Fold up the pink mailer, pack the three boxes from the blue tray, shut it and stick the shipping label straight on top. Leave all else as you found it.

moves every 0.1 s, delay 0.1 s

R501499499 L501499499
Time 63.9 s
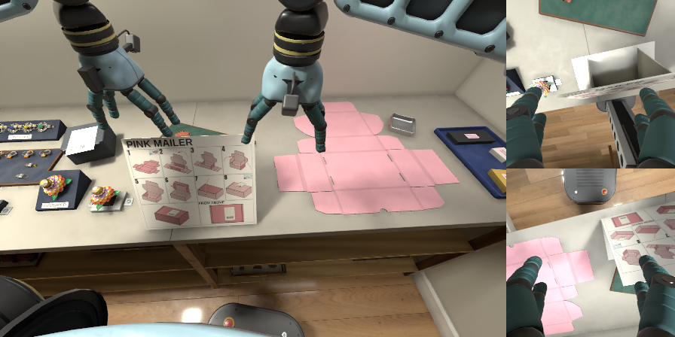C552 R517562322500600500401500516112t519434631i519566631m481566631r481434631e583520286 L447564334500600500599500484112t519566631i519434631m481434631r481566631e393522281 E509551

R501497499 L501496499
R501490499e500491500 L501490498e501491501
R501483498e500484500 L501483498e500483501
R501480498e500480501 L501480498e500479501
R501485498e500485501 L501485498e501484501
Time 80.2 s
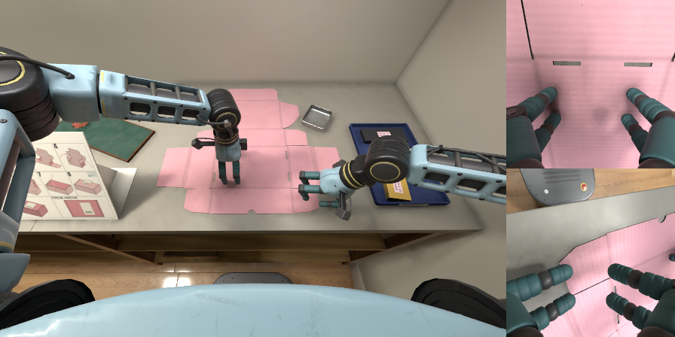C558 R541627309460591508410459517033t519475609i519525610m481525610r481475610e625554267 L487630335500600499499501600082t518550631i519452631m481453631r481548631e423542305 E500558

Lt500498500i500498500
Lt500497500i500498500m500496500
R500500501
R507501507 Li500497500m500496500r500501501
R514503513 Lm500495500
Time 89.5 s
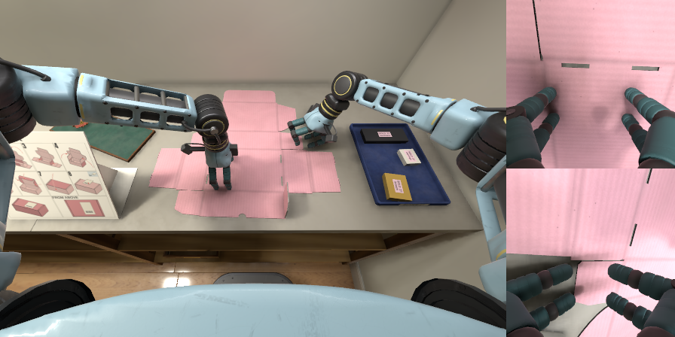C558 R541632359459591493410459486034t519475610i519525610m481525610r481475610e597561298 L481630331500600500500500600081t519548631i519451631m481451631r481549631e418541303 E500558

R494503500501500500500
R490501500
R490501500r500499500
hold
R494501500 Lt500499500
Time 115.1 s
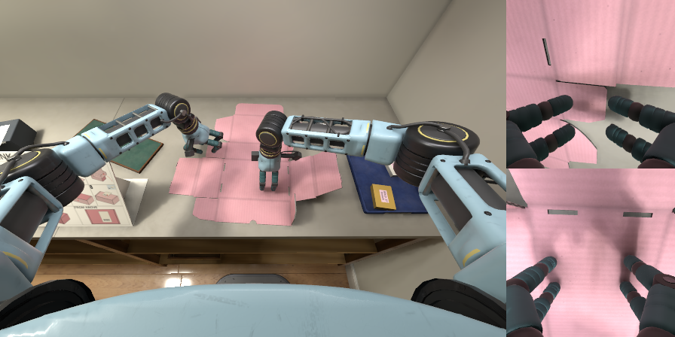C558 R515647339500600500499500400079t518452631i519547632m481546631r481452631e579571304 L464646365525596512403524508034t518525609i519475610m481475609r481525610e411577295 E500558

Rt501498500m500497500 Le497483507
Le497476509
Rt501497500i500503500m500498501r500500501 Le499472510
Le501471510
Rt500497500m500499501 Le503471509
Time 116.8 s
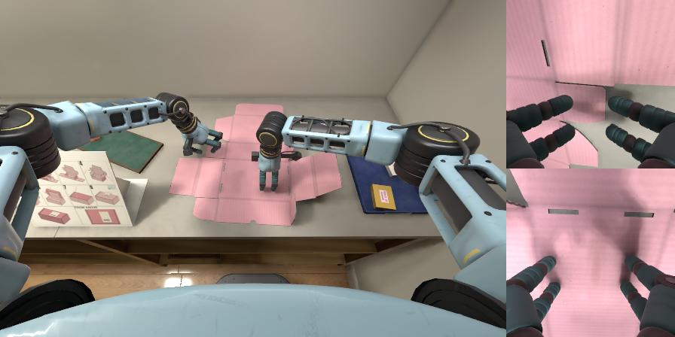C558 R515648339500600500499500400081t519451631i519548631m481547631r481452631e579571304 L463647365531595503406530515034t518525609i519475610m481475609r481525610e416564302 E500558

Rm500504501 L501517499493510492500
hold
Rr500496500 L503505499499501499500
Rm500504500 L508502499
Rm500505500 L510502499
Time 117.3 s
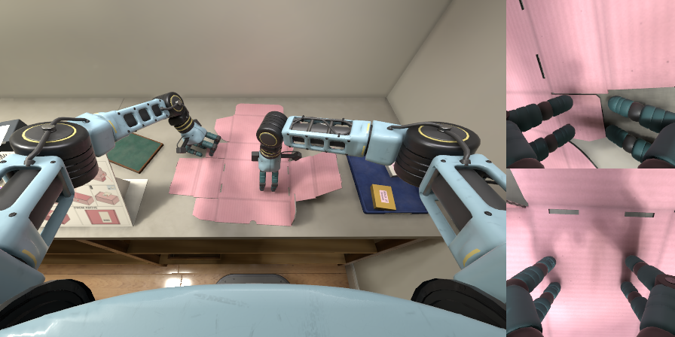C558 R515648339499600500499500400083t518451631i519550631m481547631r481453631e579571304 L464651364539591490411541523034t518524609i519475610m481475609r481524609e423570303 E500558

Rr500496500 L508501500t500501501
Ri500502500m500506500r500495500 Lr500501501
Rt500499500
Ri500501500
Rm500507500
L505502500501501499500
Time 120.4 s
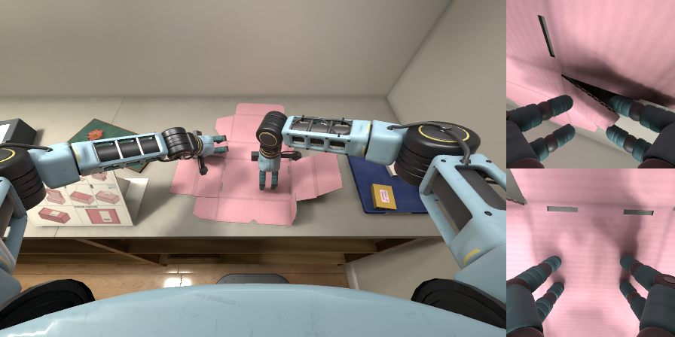C558 R515647339500600500499500400069t519458631i519543631m481546631r481457631e580571305 L469648368525580555406534493035t518526610i519475610m481475609r481525609e404574291 E500558

Rt500497500i500501500m500498500r500499500 L501500506490488497500e509517498
Ri500502500m500499500r500498500 L501499507485495496500e510509503
Rt500496500i500503500m500500501 L502497507482501496500e513502509
Ri500504501m500501501r500497500 L504495506481505497500t500499499i500502499m500502499r500498499
L507493504481509500500t500496498i500505498m500505498r500496499
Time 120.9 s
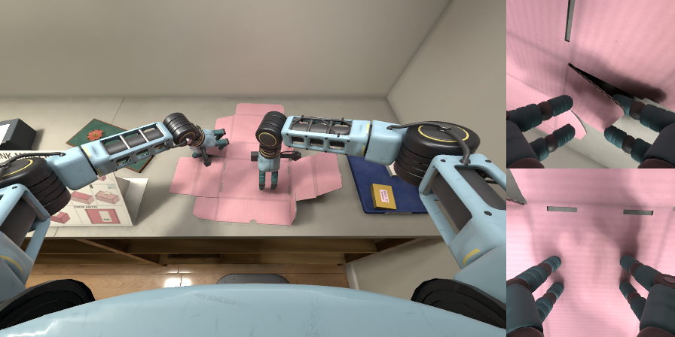C558 R515647339500600500499500400069t519457631i519543631m481546631r481457631e580571305 L468647369524589537409534478036t519527611i519475610m481476609r481522608e409578292 E500558

Rt500495500m500501500r500496500 L511492502483513503500t499494497i500507497m500507497r500495498
L514491500486516506500t499496498i500505498m500505498r500496499
Ri500505500m500502500 L518490498489518509500t500498499i500501500m500501500r500499502
L524490497492519511500t500500499i500498501m500498501r500502504
L532489496495519511500t500501500i500497501m500497501r500501503
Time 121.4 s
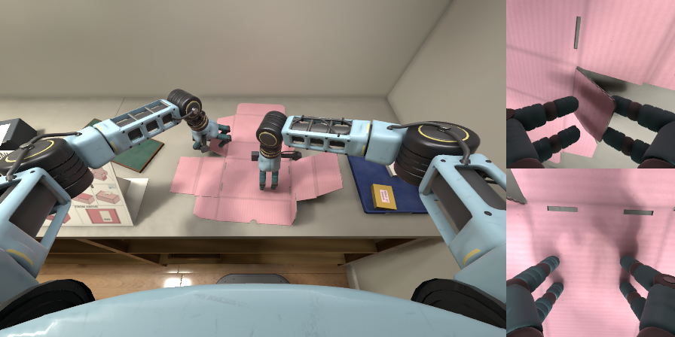C558 R515647339500600500499500400071t519455631i519543631m481546631r481457631e580571304 L474643368520597511402520497028t519523609i519480608m481480608r481522608e420574300 E500558

L536488496498515507500t500502500i500495502m500494502r500505503
L540492496499510499500
L539498497499505490500r500504501
L535505498499503483500r500502501
L529512498499502480500
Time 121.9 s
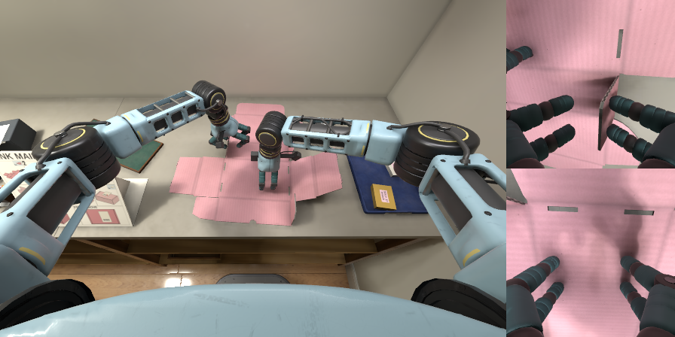C558 R515647339500600500499500400071t519456631i519543631m481546631r481457631e579571304 L489641366527596507404527509034t519525609i519475610m481475609r481526610e429574303 E500558

L525520498499501480500r500499500
L519522499499501484500
L511515500500500490500r500499499
L504507501
Lt500500501
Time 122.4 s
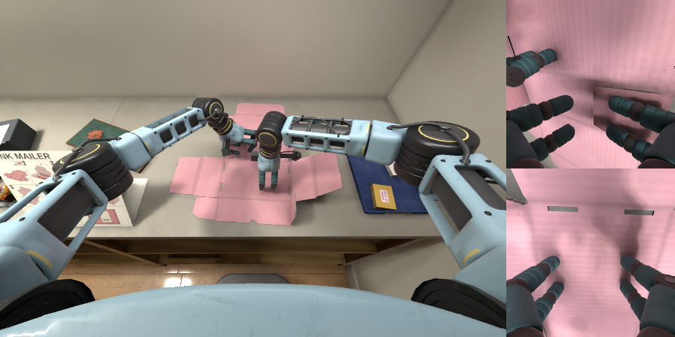C558 R515647339500600500499500400071t519456631i519543631m481546631r481457631e580571304 L497647366547588505412546510033t519524609i519475610m481475609r481525610e431581301 E500558

hold
hold
L486486502500500503500
L471471503500500506500
L455464504500500506500t500501501
L450470500499500504500
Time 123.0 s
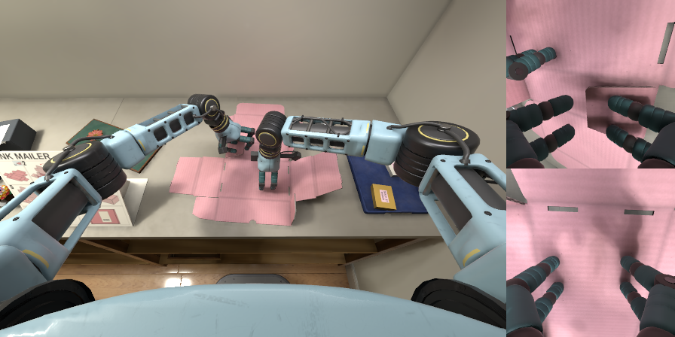C558 R515647339500600500499500400071t519456631i519543631m481546631r481457631e579571304 L491641366543590506410543510033t519525610i519475610m481475609r481525609e424577300 E500558

R503512499 L455483483498500502500t500500499
R503511499 L464494463496500501500t500500499
L471502449495500501500
R503510499 L474505444494500501500
L475507443494499501500
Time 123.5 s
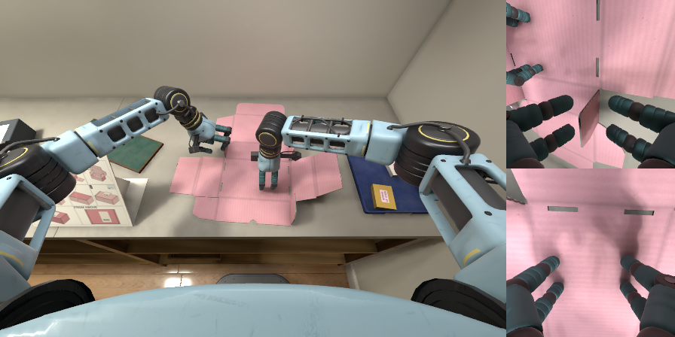C558 R515647339500600500499500400071t519456631i519543631m481546631r481457631e580571304 L473636353541591503409541508034t519525609i519475610m481475609r481525609e404575290 E500558

R503509499 L477509442495496501500
L480512441496493500500
L482514441497490500500
L484518442498488500500
L487521447499489500500
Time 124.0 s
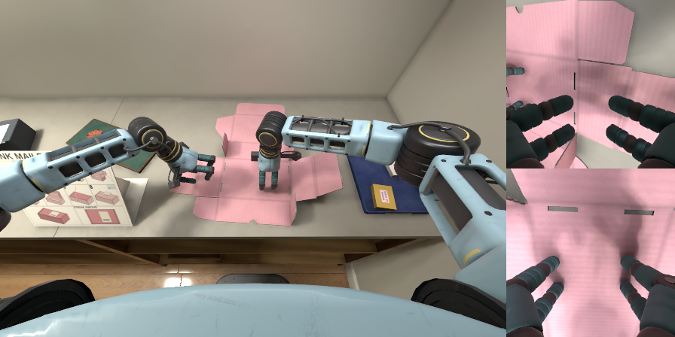C558 R515647339500600500499500400072t519455631i519543631m481546631r481457631e580571304 L463641327540591502409540497034t519525609i519475610m481475609r481525609e387572272 E500558

L493526464499493500500
L499528483
L501521495499499500500
L503510500
L506503500
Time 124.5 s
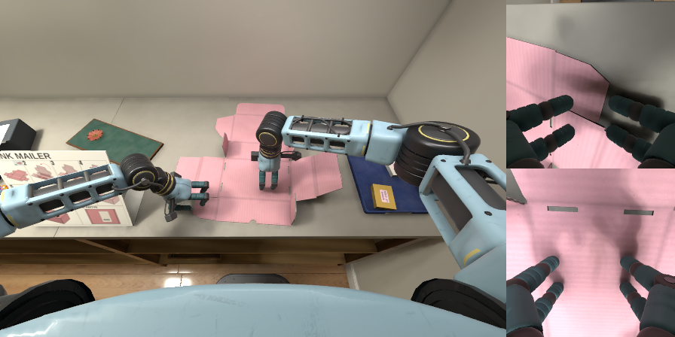C558 R515647339500600500499500400072t519455631i519543631m481546631r481457631e580571304 L461651316540591505409541489033t519525609i519475610m481475609r481525609e385573266 E500558

L511502499e504502507
L511501499t500501501r500501501
L507501500
hold
Rr500496500 Lt500501501r500501501
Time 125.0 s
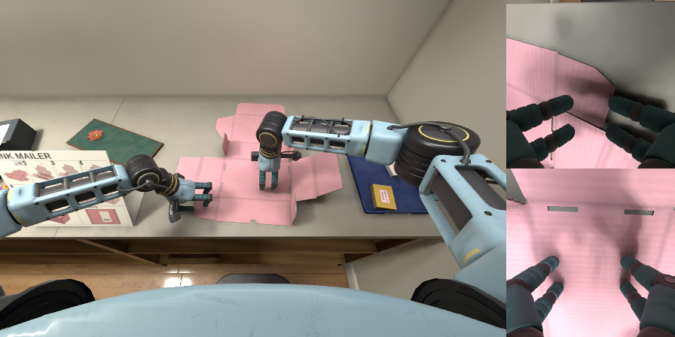C558 R515647339500600500499500400072t519455631i519543631m481546631r481457631e580571304 L463651315540592505409540489034t519525609i519475610m481475609r481525609e386573268 E500558

hold
L505502500
R506509500500499500500 L509502498500498499500r500501501
R509509500500497500500 L513502496500497499500t500501501
R511509500500496500500 L516502495500496499500
R511509500500496500500 L516502494500496500500
R511509500500496500500 L516502494500496500500
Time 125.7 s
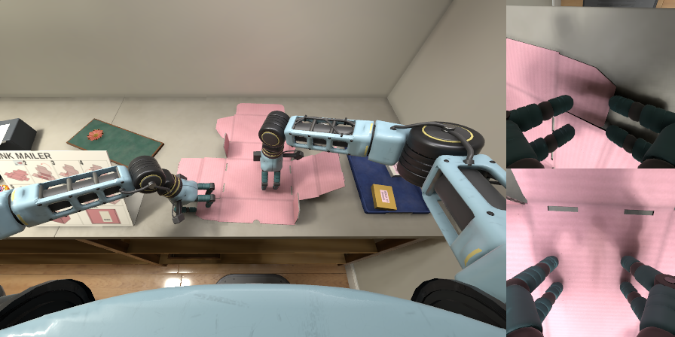C558 R518647339500600500503500400073t519454631i519543631m481546631r481456631e582570304 L466651314539592506410540485034t519525609i519475610m481475609r481525609e387574268 E500558

R511509500500497500500 L516502494500496499500
R509509500500498500500 L512502496501497499500
hold
Lt500500501
Lr500501501
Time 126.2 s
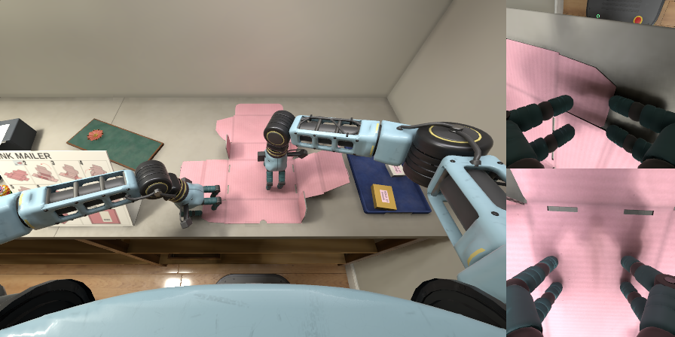C558 R520647340500600500506500400074t519454631i519544631m481546631r481455631e584570303 L469651312539592508410540483034t519525609i519475610m481475609r481525610e388576269 E500558

hold
L504502500499499499500
L505502501496499499500
L505501501492499498500
L505500501486499497500t500500501
L505499502482499496500t500499501
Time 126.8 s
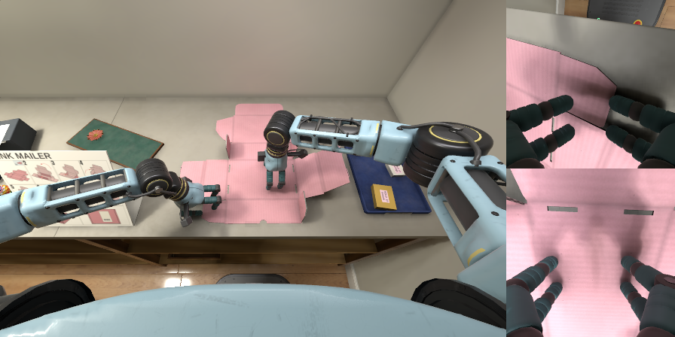C558 R520647340500600500506500400074t519454631i519544631m481546631r481455631e584570303 L469651312540591502411540480035t519526610i519475610m481475609r481524609e389576270 E500558

L505498502479500495500
L505497501477501495500t500497499r500503503
L506496501477502495500r500504503
L506496500478503495500t500496498
L507497499483508496500t500496498
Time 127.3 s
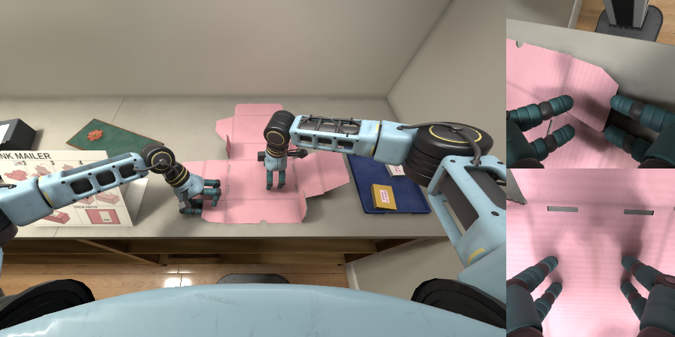C558 R520647339500600500506500400075t519454631i519544631m481547631r481455631e584570303 L470649312546585472413537468036t519527611i519475610m481475609r481523609e395579277 E500558

L508498498488513498500t500496497r500505503
L508500498494518499500t500496498
L509500497497521500500t500496498r500504503
L508501496499523500500
L508501496500523500500
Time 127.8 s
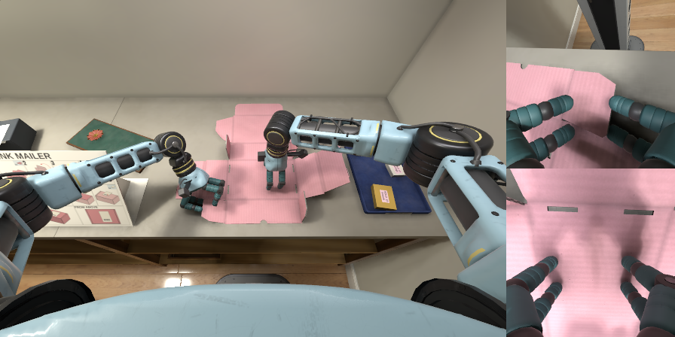C558 R520647340500600500506500400075t519454631i519544631m481547631r481455631e584570303 L472648310535579449407534488034t519526610i519475610m481475609r481525610e403582285 E500558

L507501496501523499500
L505501496502522499500
L503500495504520498500t500496498
L501500495508516497500
L500498495513508494500
